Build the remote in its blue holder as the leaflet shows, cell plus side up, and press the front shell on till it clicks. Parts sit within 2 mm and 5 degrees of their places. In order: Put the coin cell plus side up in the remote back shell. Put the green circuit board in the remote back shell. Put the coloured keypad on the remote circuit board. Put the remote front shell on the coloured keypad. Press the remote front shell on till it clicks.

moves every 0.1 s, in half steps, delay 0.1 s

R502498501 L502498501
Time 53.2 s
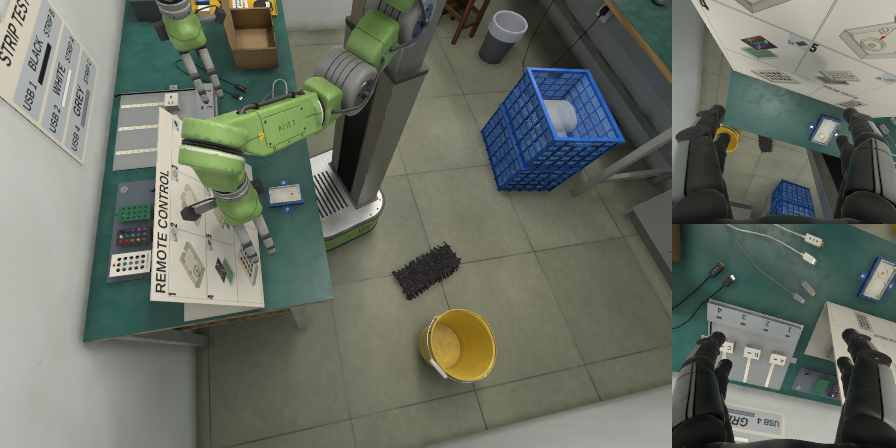C565 R429636410500600500547500412126t518426647i518574647m482574647r482426647e472601468 L465645317500600500453500588126t518574647i518426647m482426647r482574647e513603375

R502494501 L502492501
R501480503e500482500 L501480503e500482500
R501466503e500468500 L501466503e500468500
R501462503e500464500 L501462503e500462500
R502474504e500474500 L503472502e500472500
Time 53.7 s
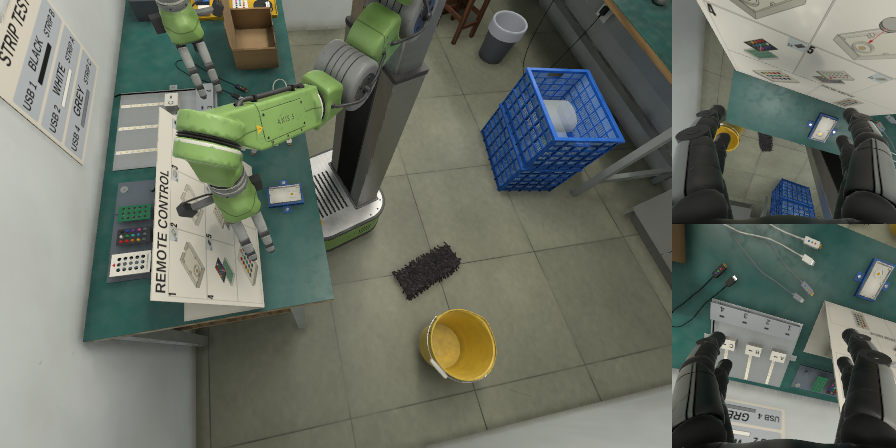C565 R429631410500600500547500412126t518426647i518574647m482574647r482426647e472597468 L465640317500600500453500588126t518574647i518426647m482426647r482574647e513600375

R501488503
R502498501
hold
hold
hold
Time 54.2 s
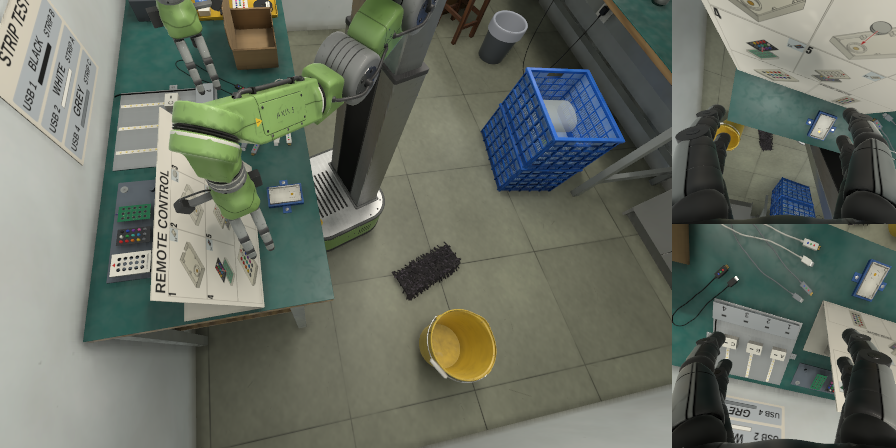C565 R429629410500600500547500412126t518426647i518574647m482574647r482426647e472594468 L466638317500600500453500588126t518574647i518426647m482426647r482574647e513596375

B500500502
B499501511
B497502525
B495504540
B493505553
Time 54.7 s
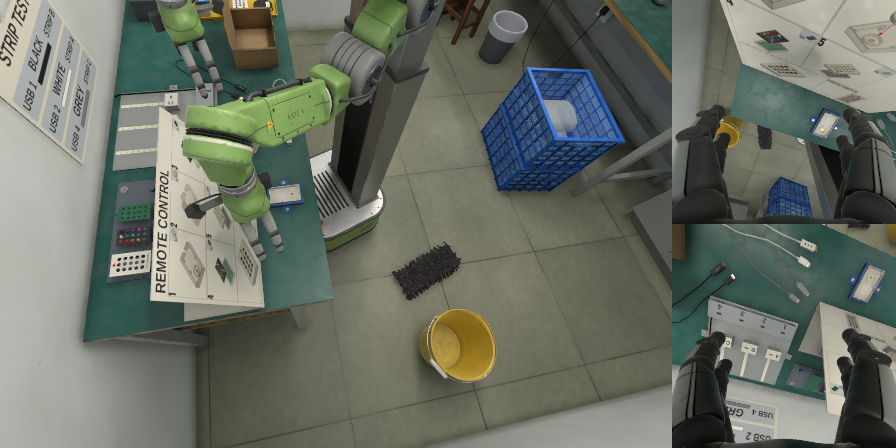C565 R432629406500600500551500414126t518426647i518574647m482574647r482426647e472594466 L472638315500600500449500586126t518574647i518426647m482426647r482574647e516596374

B492505564
B490506572
B490506576
B490506577
B491506575
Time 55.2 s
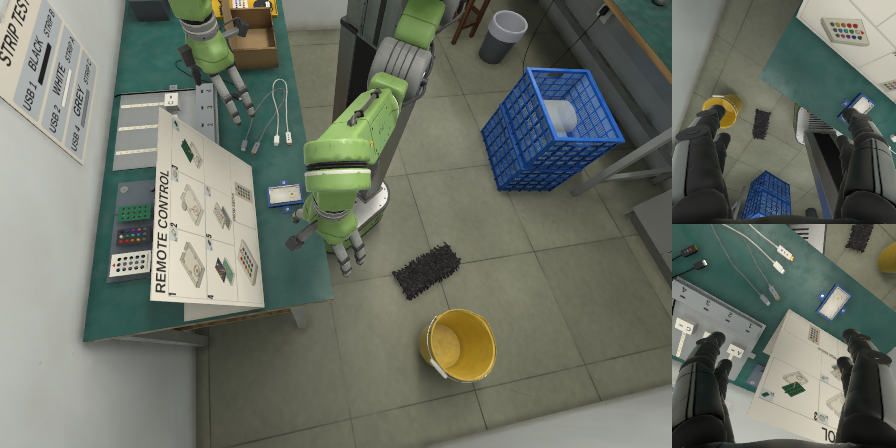C565 R449629385500600501570500429126t518426647i518574647m482574647r482426647e473594454 L510638307500600500430500571126t518574647i518426647m482426647r482574647e537596375

B491506569
B492505560
B494504548
L497498504 B496503534
B498502519
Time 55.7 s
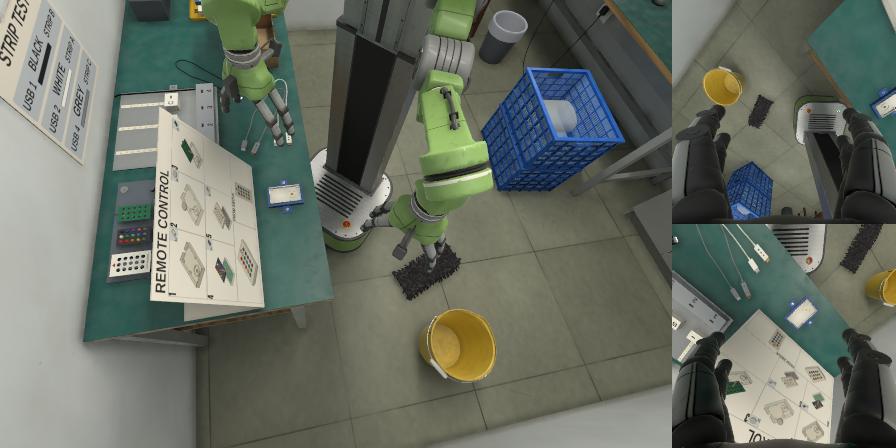C565 R469629371500600501584500446126t518426647i518574647m482574647r482426647e477594443 L545638308500600500416500554126t518574647i518426647m482426647r482574647e557596380

B499501510
B500500513
B501500526
B501501542
B502503555
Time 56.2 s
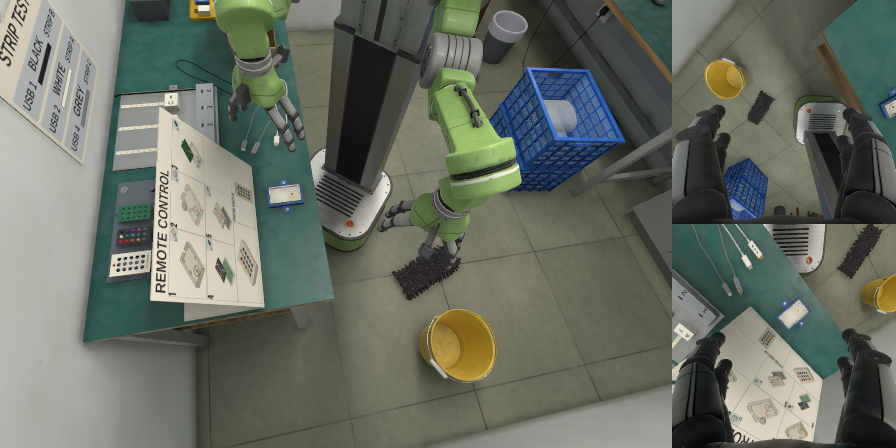C565 R474629367500600500588500452126t518426647i518574647m482574647r482426647e478594439 L554638309500600500412500548126t518574647i518426647m482426647r482574647e562596382

B502503564
B502503571
B501503576
B501503578
B501503576
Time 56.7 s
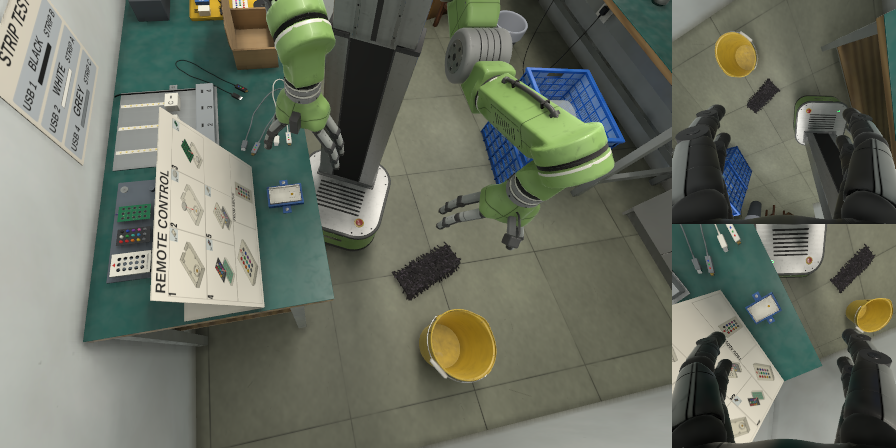C565 R496629354500600501597500474126t518426647i518574647m482574647r482426647e482594426 L588638317500600500403500526126t518574647i518426647m482426647r482574647e577596390

B502502570
B502502562
B501502552
B501502540
B501501525
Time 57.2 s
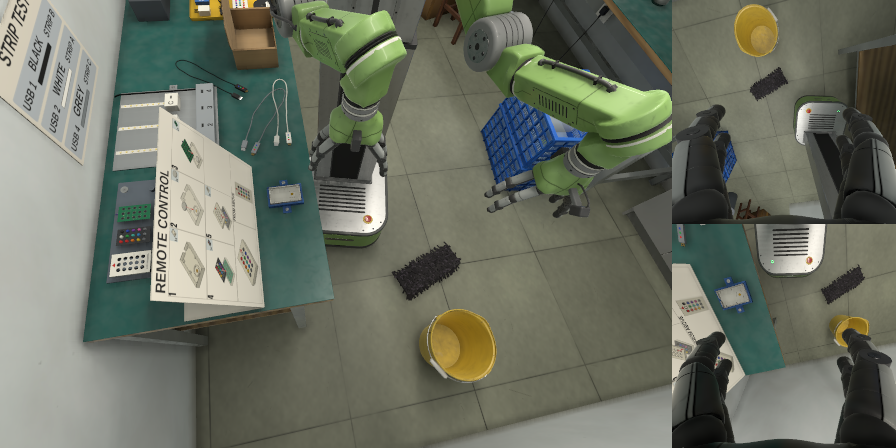C565 R518629347500600501600500497126t518426647i518574647m482574647r482426647e488594413 L616638332500600500400500503126t518574647i518426647m482426647r482574647e589596401

hold
hold
hold
hold
hold
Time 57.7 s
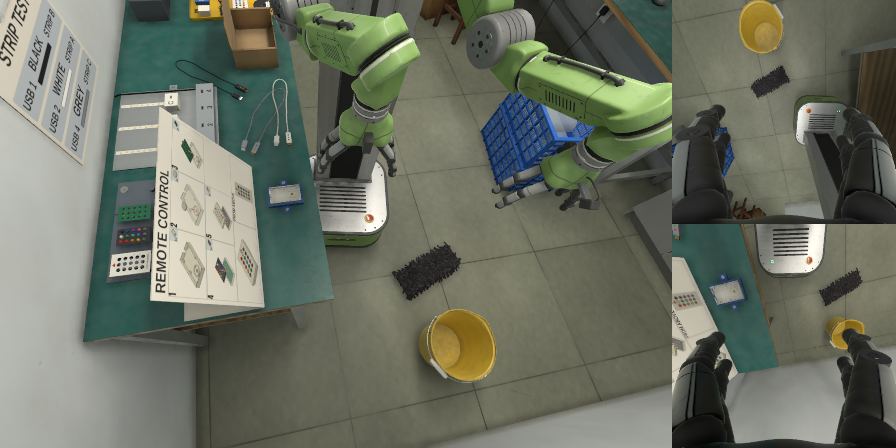C565 R521629346500600500600500500126t518426647i518574647m482574647r482426647e490594411 L619638334500600500400500500126t518574647i518426647m482426647r482574647e591596403

hold
R472498477500498500500t500503500i500497500m500497500r500503500
R443498452498496500500t500509500i500491500m500491500r500509500
R422496434498494500500t500512500i500488500m500488500r500512500
R413496429500492500500t500510500i500489500m500489500r500511500
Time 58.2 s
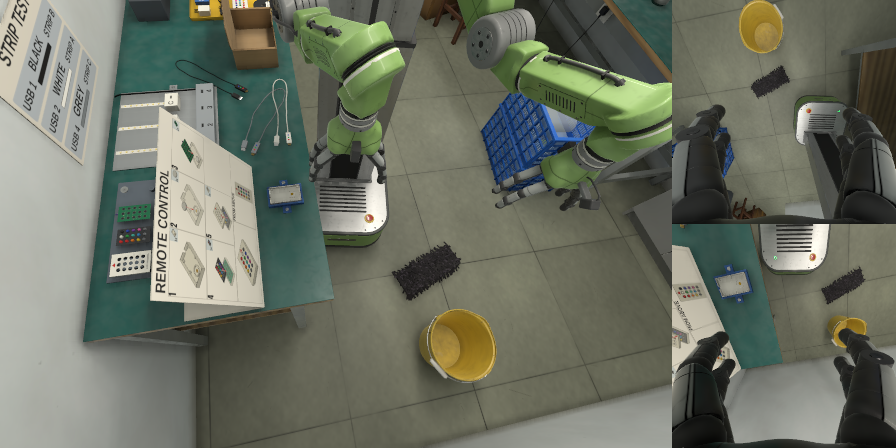C565 R514629340500600500600500501119t518433647i518567647m482567647r482433647e490594409 L620638334500600500400500500126t518574647i518426647m482426647r482574647e591596403

R409492426500492500500t500507500i500489500m500489500r500511500
R409488428498492500500t500505500i500489500m500489500r500511500
R408484434498492502500t500505500i500489500m500489500r500511500
R404480442498492502500t500506500i500489500m500489500r500511500
R399476449498494502500t500507500i500489500m500489500r500511500
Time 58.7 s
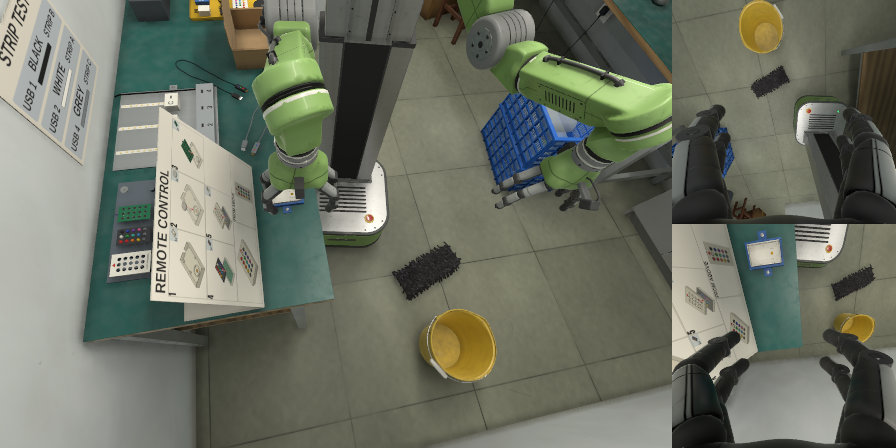C565 R491627321500600501600499509090t518444647i518550647m482550647r482450647e487589395 L619638334500600500400500500126t518574647i518426647m482426647r482574647e591596403

R396474457498494502500t500508500i500489500m500489500r500511500
R393474469498492502500t500509500i500489500m500489500r500511500
R390472478498492502500t500509500i500488500m500488500r500512500
R388472492498494502500t500509500i500488500m500488500r500512500
R387472502498494502500t500509500i500487500m500487500r500513500
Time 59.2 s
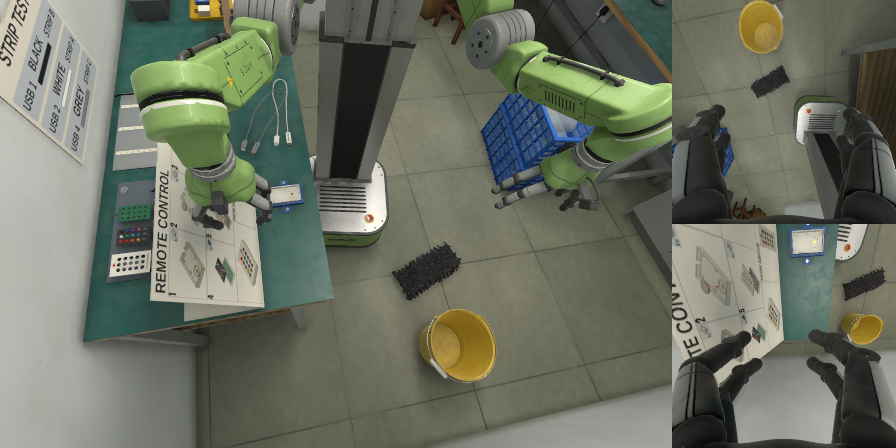C565 R463620312500600500599499515060t518457647i518534647m482534647r482466647e478582384 L619638334500600500400500500126t518574647i518426647m482426647r482574647e591596403

R388474514498492502500t500512499i500487499m500487499r500513499
R389476523500492502500t500512499i500488499m500488499r500511499
R390482531500492502500t500512500i500494500m500494500r500506500
R392490535500494500500t500512500i500496500m500496500r500504500
R393498541500494500500i500499500m500499500r500501500e457486508
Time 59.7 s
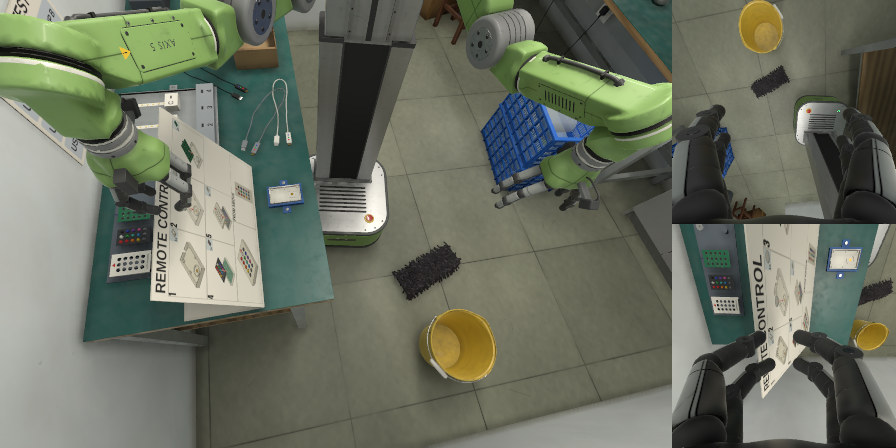C565 R435615316500600500598500522027t518475647i518518647m482518647r482482647e467576383 L619638334500600500400500500126t518574647i518426647m482426647r482574647e591596403

R395504545500492502500t500508497i500485495m500485495r500515495e459490510
R399514548500492502500t500501500i500499500m500499500r500501500e461500512
R402526550500494502500t500505499i500494498m500494498r500507498e460510514
R408538553500494502500t500514495i500484492m500484492r500516492e462516516
R414550555500492502500t500499501i500503501m500503501r500497501
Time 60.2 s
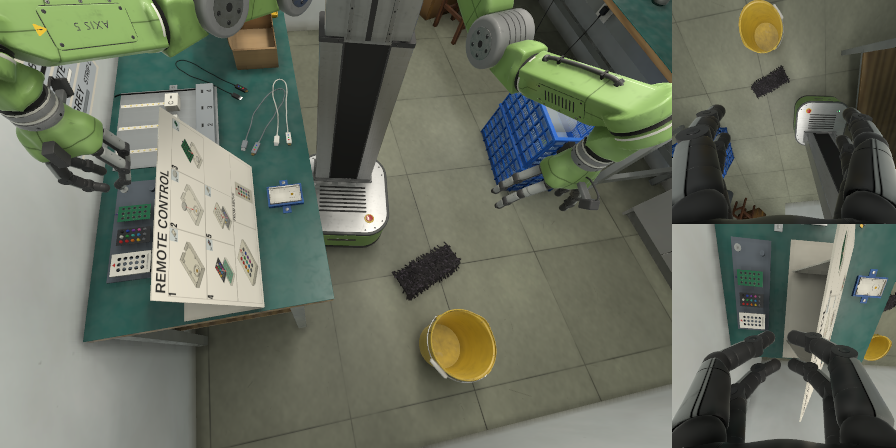C565 R408619328501600500596499527010t518484645i518511645m482511645r482489645e455575385 L619638334500600500400500500126t518574647i518426647m482426647r482574647e591596403

R420562554500492502500t500496502i500509503m500509503r500491503
R426568553500492502500
R436576552500494502500
R442582550500494502500
R446586551500494502500
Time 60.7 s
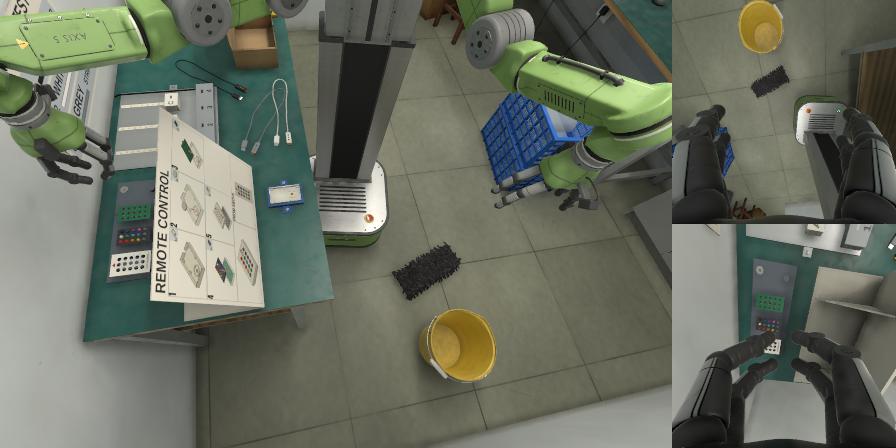C565 R388637341501600500594499534016t518484646i518516646m482516646r482484646e447582390 L619638334500600500400500500126t518574647i518426647m482426647r482574647e591596403

R448586551498492504500
R452588551498492504500
R454588552500494502500
R459580548500494502500
R463568542500494502500
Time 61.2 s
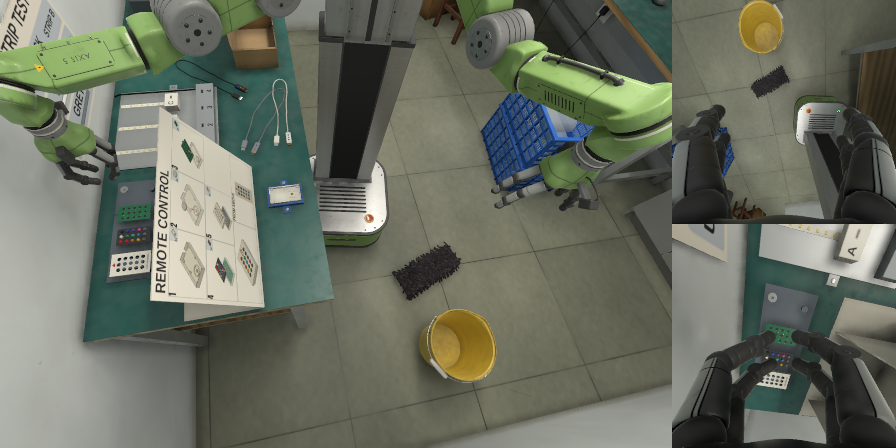C565 R375660354501600501592499540016t518484646i518516646m482516646r482484646e440590394 L619638334500600500400500500126t518574647i518426647m482426647r482574647e591596403

R475548532
R486532521500498502500
R495514510
hold
hold
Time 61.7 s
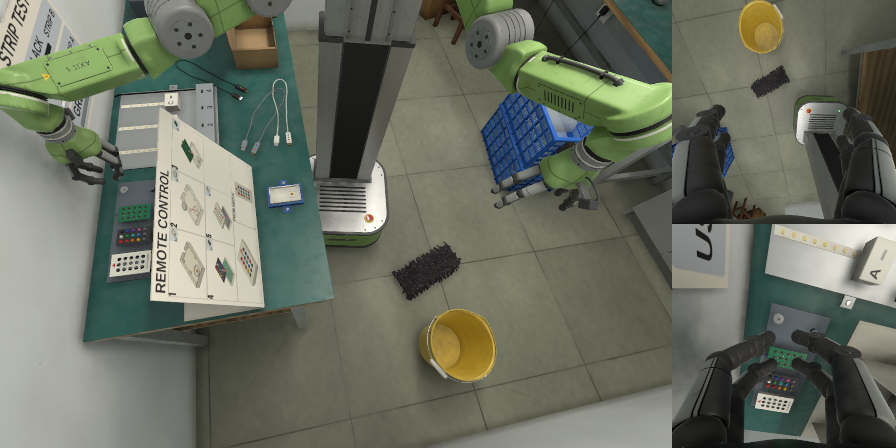C565 R370669359501600500591499542016t518484646i518516646m482516646r482484646e436593396 L619638334500600500400500500126t518574647i518426647m482426647r482574647e591596403

hold
hold
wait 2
R504498502
R504496504
hold
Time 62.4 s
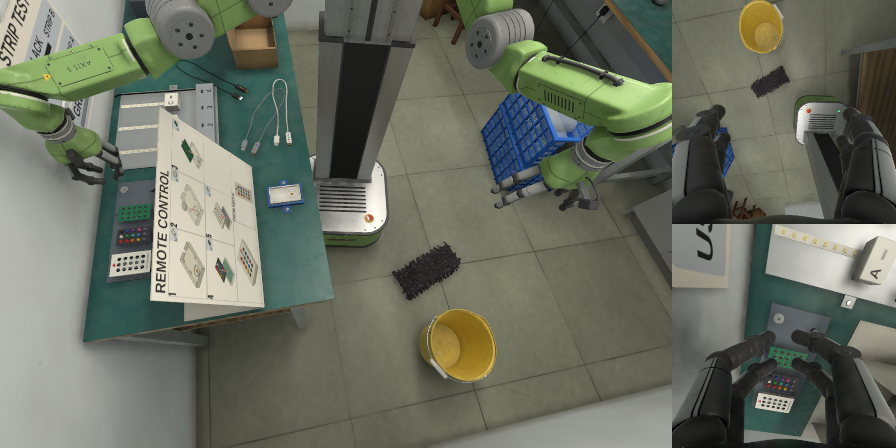C565 R370669359500600500591499542016t518484646i518516646m482516646r482484646e436594396 L619638334500600500400500500126t518574647i518426647m482426647r482574647e591596403

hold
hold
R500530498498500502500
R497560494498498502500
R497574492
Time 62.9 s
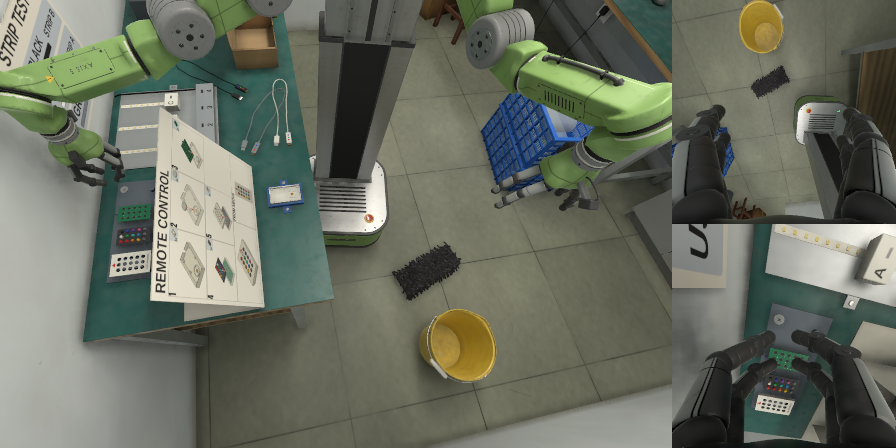C565 R370673359500600500591500542016t518484646i518516646m482516646r482484646e436594396 L619638334500600500400500500126t518574647i518426647m482426647r482574647e591596403

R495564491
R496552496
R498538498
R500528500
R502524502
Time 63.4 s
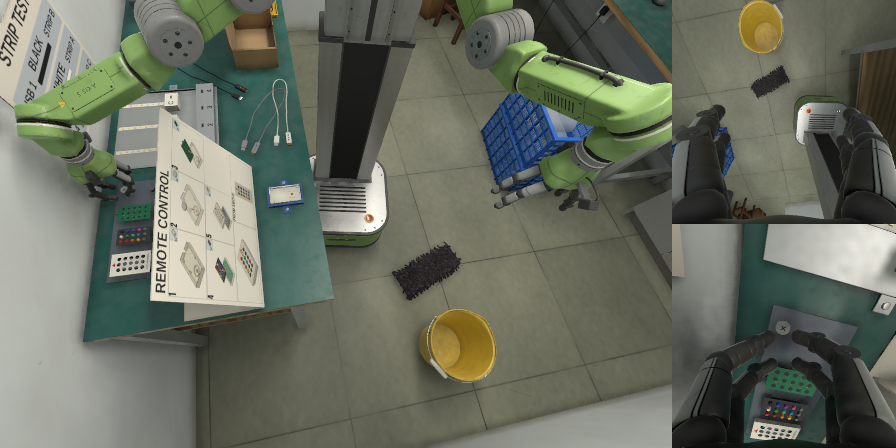C565 R369688357500600500590500543016t518484646i518516646m482516646r482484646e431596393 L619638334500600500400500500126t518574647i518426647m482426647r482574647e591596403

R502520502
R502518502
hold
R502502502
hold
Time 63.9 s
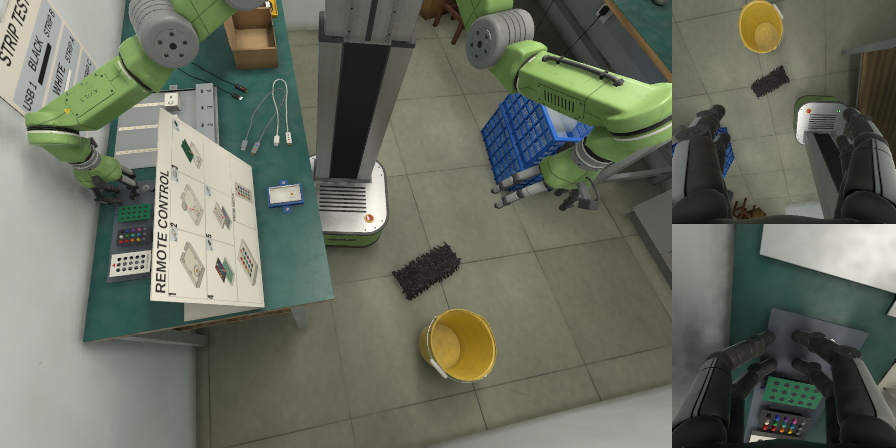C565 R368692357500600500590500543016t518484646i518516646m482516646r482484646e429596392 L619638334500600500400500500126t518574647i518426647m482426647r482574647e591596403

hold
hold
hold
R504472498i500501501
R506444497
R509432495
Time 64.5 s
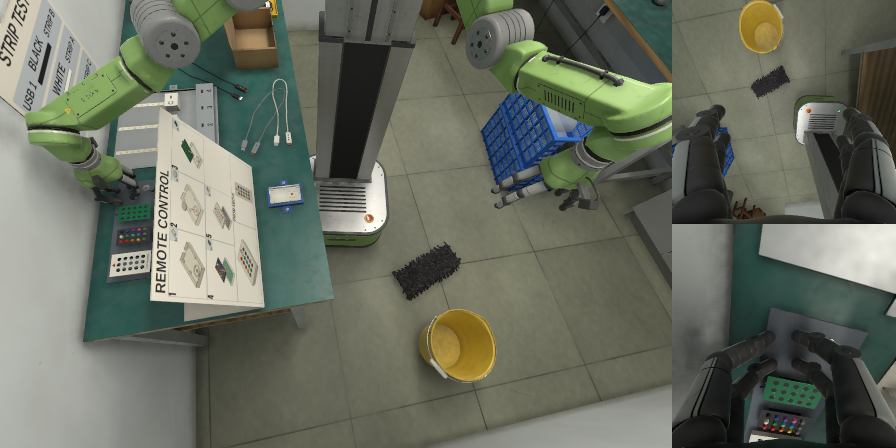C565 R369691357500600500590500543017t518484646i518516646m482516646r482484646e430596392 L619638334500600500400500500126t518574647i518426647m482426647r482574647e591596403

R515440495
R513454493e512484499 Le500502498
R509470495
R504484498
hold
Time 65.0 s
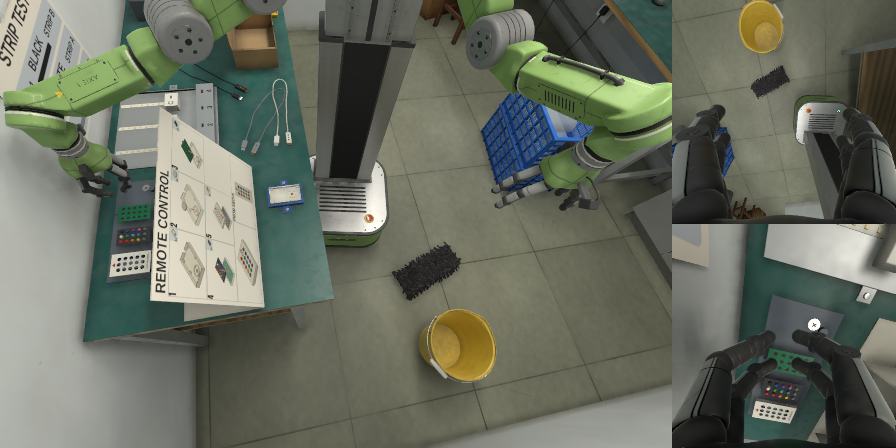C565 R371678355499600499590501543017t518484646i518517647m482516646r482484646e435595394 L619638334500600500400500500126t518574647i518426647m482426647r482574647e591597403

hold
hold
hold
R504498504500522500500
R505498507500544500500
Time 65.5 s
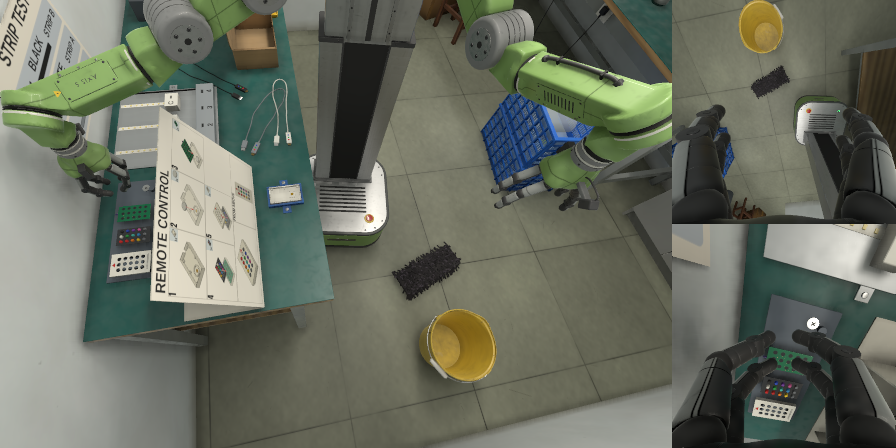C565 R371677356500600500590500543017t518484646i518517647m482516646r482484646e435595394 L619638334500600500400500500126t518574647i518426647m482426647r482574647e591597403

R507498509500558500500
R507498511500564500500
R509500511500566500500
R509500511500566500500
R507498511500566498500
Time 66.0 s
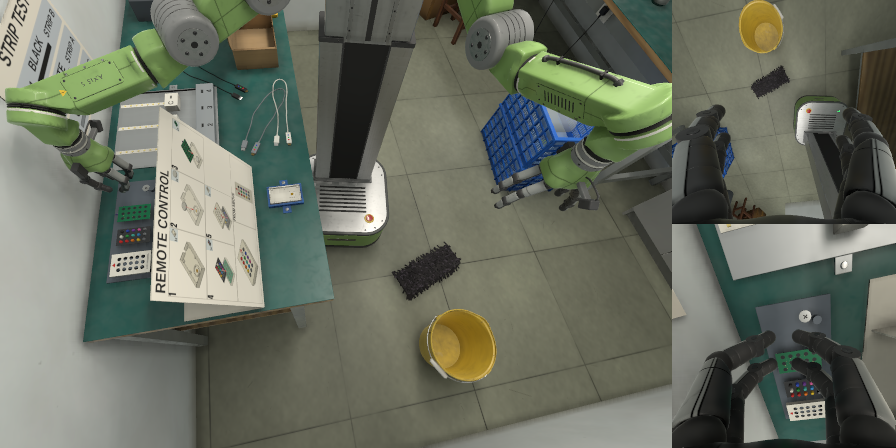C565 R372677357500600500600500495017t518484646i518517647m482516646r482484646e437597395 L619638334500600500400500500126t518574647i518426647m482426647r482574647e591597403

R507498513500566498500
R507498511500566500500
R509500511500566500500
R507500511500566500500
R507500511500568500500
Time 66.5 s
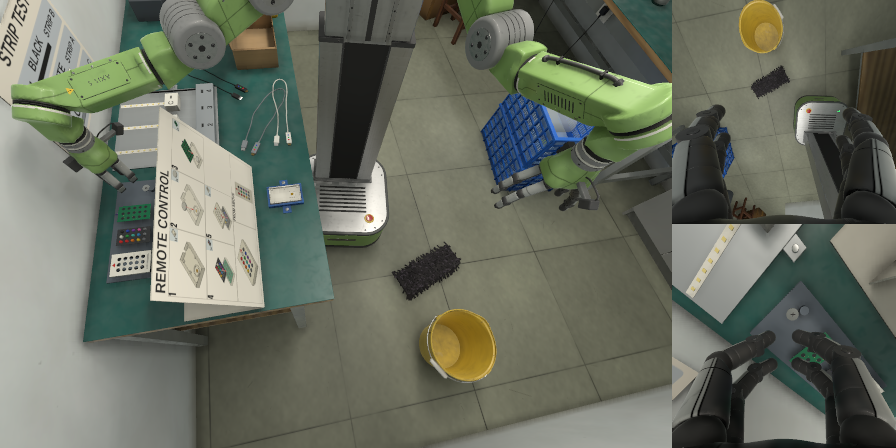C565 R374678360500600500580500440017t518484646i518517647m482516646r482484646e440600397 L619638334500600500400500500126t518574647i518426647m482426647r482574647e591597403

R507498511500568500500
R507498511500566500500
R507498511500558500500
R507500511500550500500
R505498507500538500500
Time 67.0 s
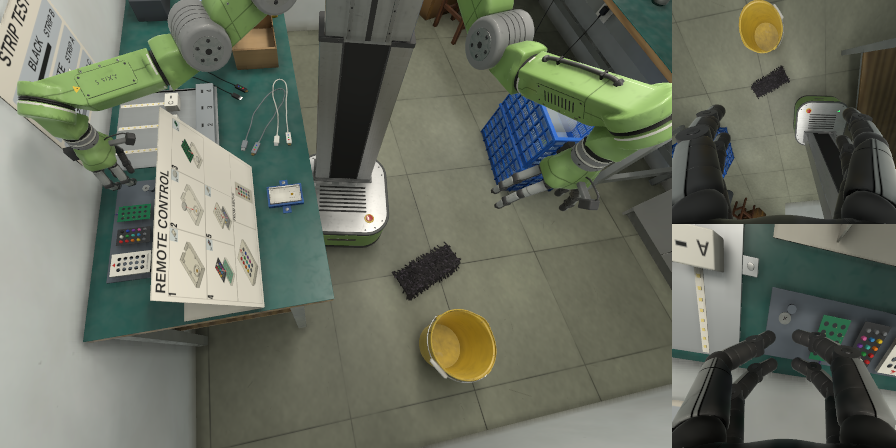C565 R375678362500600500534500406017t518484646i518517647m482516646r482484646e442603399 L619638334500600500400500500126t518574647i518426647m482426647r482574647e591597403

R504498504500524500500
R502498502500512500500
hold
hold
hold
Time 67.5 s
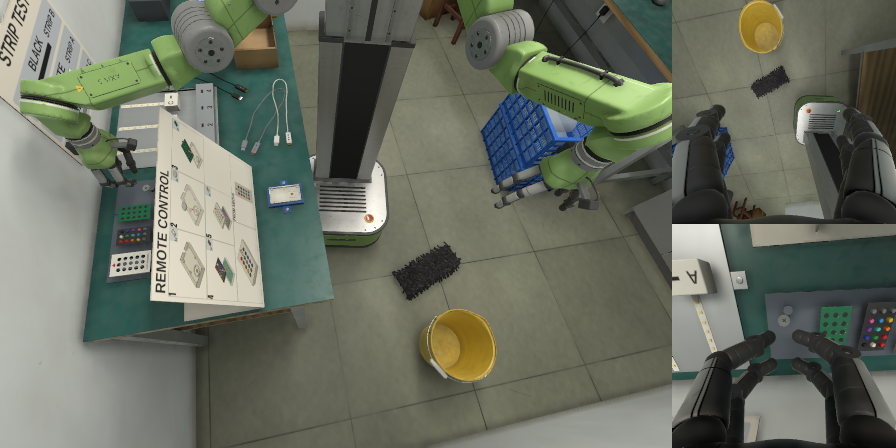C565 R375678363500600500514500401017t518484646i518517647m482516646r482484646e442604400 L619638334500600500400500500126t518574647i518426647m482426647r482574647e591597403

hold
R504522500498500502500
R504544500
R504548502
R500534500
R502528502
